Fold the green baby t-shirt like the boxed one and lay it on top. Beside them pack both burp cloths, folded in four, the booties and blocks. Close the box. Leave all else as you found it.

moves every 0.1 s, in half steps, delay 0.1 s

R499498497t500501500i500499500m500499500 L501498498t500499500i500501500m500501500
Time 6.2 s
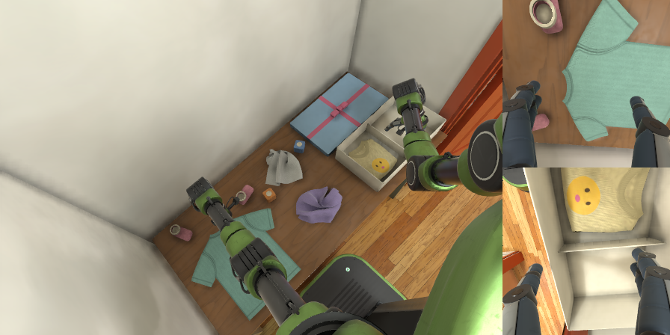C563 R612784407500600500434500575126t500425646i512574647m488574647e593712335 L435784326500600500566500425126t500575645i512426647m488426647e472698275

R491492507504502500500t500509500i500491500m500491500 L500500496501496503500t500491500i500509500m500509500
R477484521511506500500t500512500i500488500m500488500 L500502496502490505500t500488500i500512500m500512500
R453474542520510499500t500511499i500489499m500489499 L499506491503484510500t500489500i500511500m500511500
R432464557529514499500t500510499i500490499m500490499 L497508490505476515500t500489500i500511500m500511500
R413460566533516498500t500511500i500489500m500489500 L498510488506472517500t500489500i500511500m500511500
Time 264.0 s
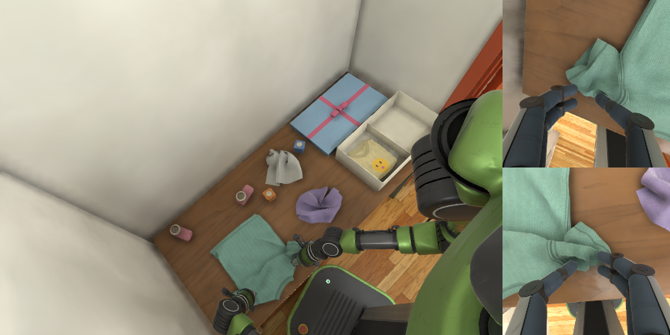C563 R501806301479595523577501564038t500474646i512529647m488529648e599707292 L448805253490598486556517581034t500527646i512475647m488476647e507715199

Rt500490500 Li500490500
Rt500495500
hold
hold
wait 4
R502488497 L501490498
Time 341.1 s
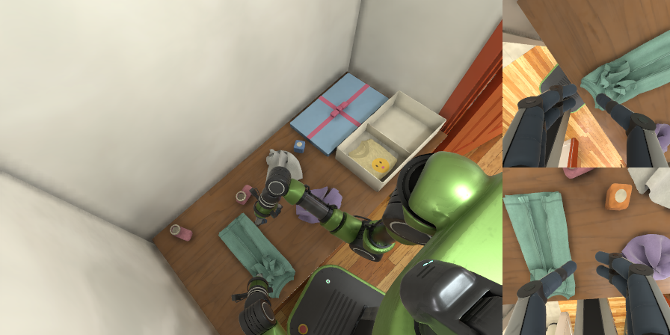C563 R474779330500600500574500567028t500477645i512522647m488522647e555755300 L467779264500600501488499599028t500523645i512478646m488477647e519750180

hold
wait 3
R500500500503498502500
R499500502505494504500
R496500505508490506500
R495500506512486507500
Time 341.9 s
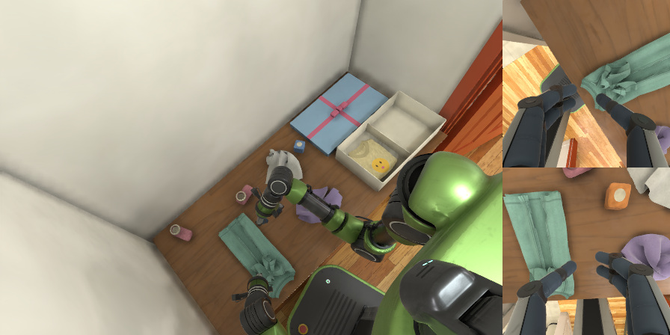C563 R475779331499600501574500568028t500477645i512522647m488522647e556755299 L467779264500600501487499599028t500523645i512478646m488477647e518751180

R493502510516482509500
R492502511519480512500
R489500512522476514500
R486498512526470515500
R483496512530466517500
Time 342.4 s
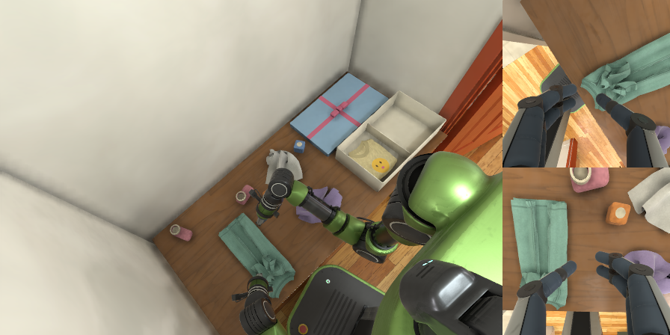C563 R473779333491599512564497576028t500477645i512522647m488522647e558755298 L467779264500600501487499599028t500523645i512478646m488477647e518751180

R480494513532462517500 L501498498
R478492513536460519500
R476488512537456520500
R474484508542452521500
R472480504544448521500
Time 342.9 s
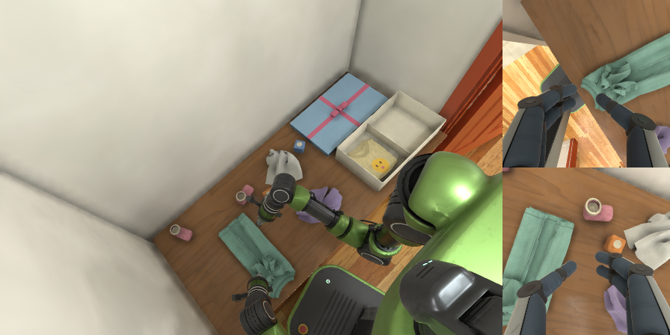C563 R468778337472591530542483589028t500477645i512522647m488522647e561755296 L467779264500600501487499599028t500523645i512478646m488477647e518751180

R470478500547444520500
R469474494547440520500
R470472487550436520500
R470470480553434520500
R472468471556432519500
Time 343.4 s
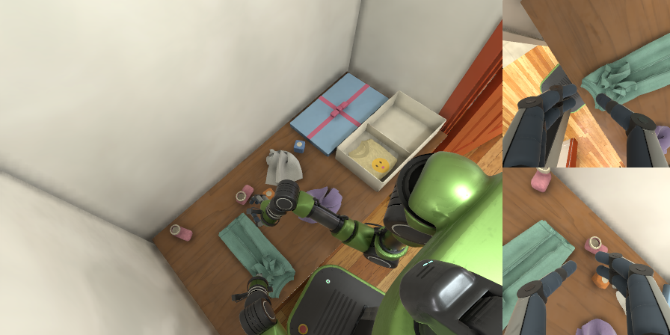C563 R460773337444572541508456589028t500477645i512522647m488522647e565755294 L467779264500600501487499599028t500523645i512478646m488477647e518751180

R475466464556428519500
R479466454557426518500
R485468446559424514500
R491474438560422513500
R498476433562420511500
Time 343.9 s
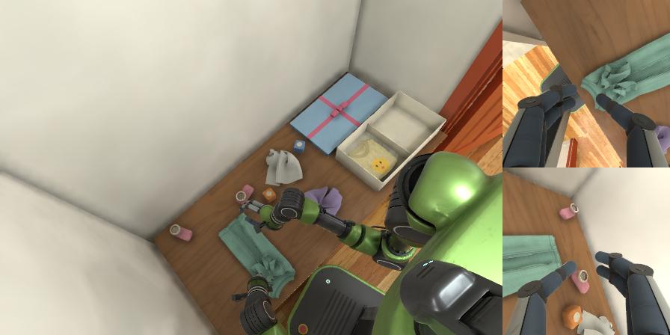C563 R454765329417548529475422558028t500477645i512522647m488522647e571754292 L467779264500600501487499599028t500523645i512478646m488477647e518751180

R505484429562418511500
R512488427563418510500
R521496426562416507500
R529502427564416505500
R538508429563416502500
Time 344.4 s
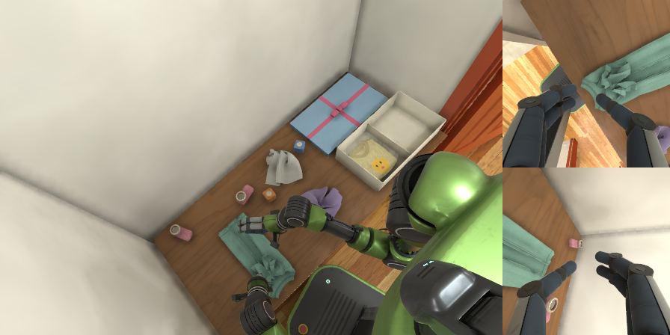C563 R455762313407536493464407498028t500477645i512522647m488522647e577754290 L467779264500600501487499599028t500523645i512478646m488477647e518751180

R546516435564418501500
R552522441564418498500
R558526449562420497500
R561528458562422494500
R564530468560424493500
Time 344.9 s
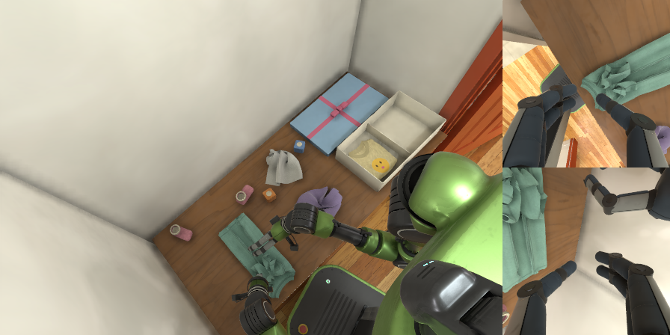C563 R465765299423548458485422439028t500477645i512522647m488522647e584752290 L467778264500600501487499599028t500523645i512478646m488477647e518751180

R566530479559426492500
R567532488557428490500
R567530498557430490500
R564528505556432489500
R560524513551436488500
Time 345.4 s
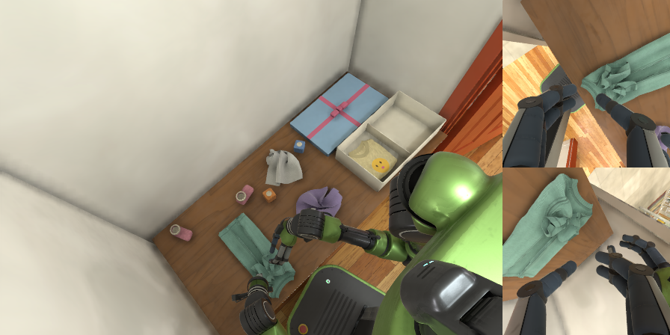C563 R479773294453573450523456413028t500477645i512522647m488522647e590750290 L467778264500600501487499599028t500523645i512478646m488477647e518751180

R556520519550440487500
R552516524547444488500
R550514527545448486500
R543510530542452487500
R537506530538456489500
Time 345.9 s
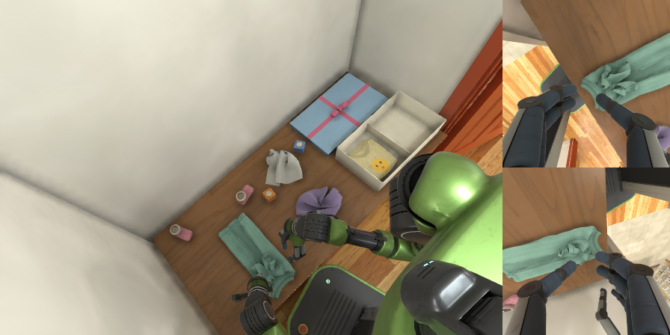C563 R492778298480592466558483421028t500477645i512522647m488522647e595749290 L467778264500600501487499599028t500523645i512478646m488477647e518751180

R533504530536460489500
R530502527533464490500
R525500526529470492500
R520498523523474492500
R517498520520478493500
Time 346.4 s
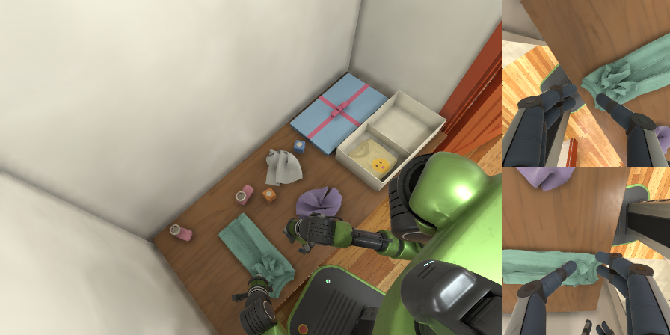C563 R499779305495599488579497438028t500477645i512522647m488522647e598748291 L467778264500600501487499599028t500523645i512478646m488477647e518751180

R514498515518482493500
R510498513514486495500
hold
R504498505504496498500
hold
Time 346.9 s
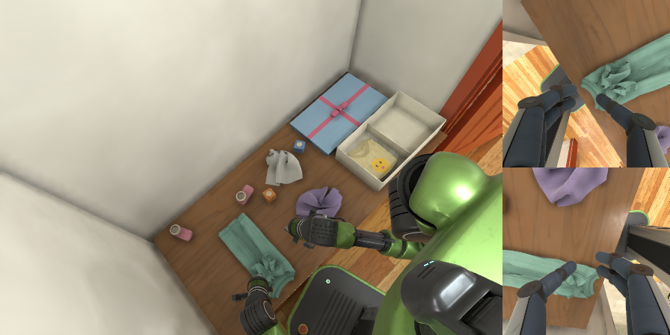C563 R502779309500600499586500449028t500477645i512522647m488522647e599747292 L467778264500600501487499599028t500523645i512478646m488477647e518751180

R500498500
hold
hold
hold
R495502486500500503500 L503502500
R488506469502500504500 L504506501503498500500
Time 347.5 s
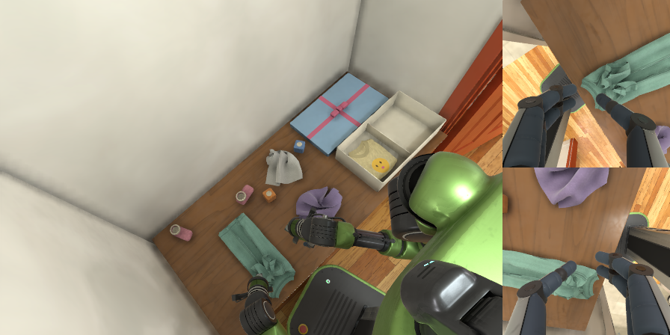C563 R502778309500600500586500449028t500477645i512522647m488522647e599747292 L467778264500600501487499599028t500523645i512478646m488477647e518751180

R480510450502500507500 L508510503506498499500
R475512436504500508500 L509514504507496500500
R472514427504500508500 L509514504509496502500
R471516426504500508500 L509514504509496502500
R471514428504500508500 L509514504509498502500
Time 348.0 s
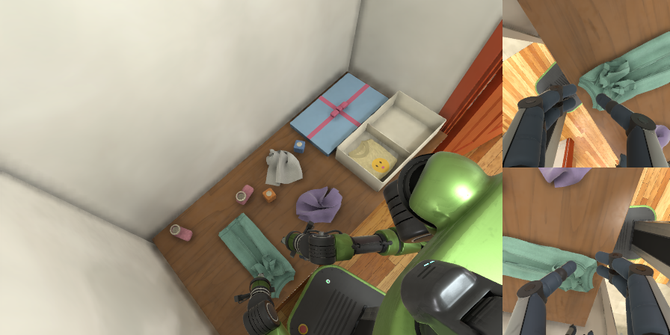C563 R497781298496600503586505449028t500477645i512522647m488522647e598748301 L469781265499600505485495599028t500523645i512478646m488477647e520749178

R474512435504500508500 L509512504507498500500
R481510446 L508510503506498502500
R486508459502500504500 L506508502504498501500
R492504477500500503500
R496502489
